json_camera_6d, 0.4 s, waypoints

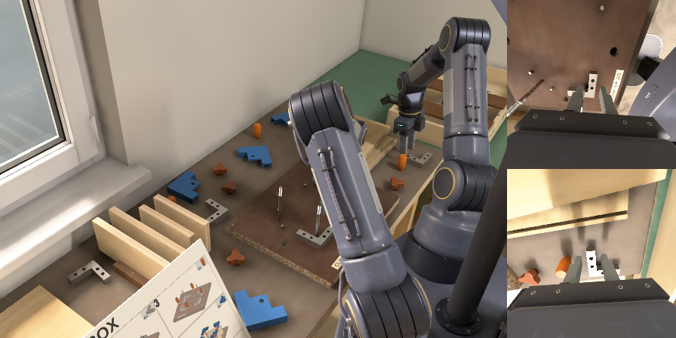R 483 -64 1548, 10 85 52, 66 -45 60, 36. L 193 109 1223, -9 85 51, 81 36 -46, 30. Base. Camera 908, 1 -80 -60
{"right": {"position": [0.483, -0.064, 1.548], "rotation": [-0.741, -0.289, 0.606, 0.664, -0.446, 0.600], "gripper": 0.036}, "left": {"position": [0.193, 0.109, 1.223], "rotation": [0.583, -0.373, 0.722, 0.808, 0.363, -0.464], "gripper": 0.030}, "base": [0.000, 0.000, 0.000]}

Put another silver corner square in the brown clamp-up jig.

{"right": {"position": [0.484, -0.043, 1.563], "rotation": [-0.742, -0.288, 0.606, 0.664, -0.443, 0.602], "gripper": 0.007}, "left": {"position": [0.157, 0.051, 1.168], "rotation": [0.509, -0.426, 0.748, 0.858, 0.318, -0.402], "gripper": 0.054}, "base": [0.000, 0.000, 0.000]}
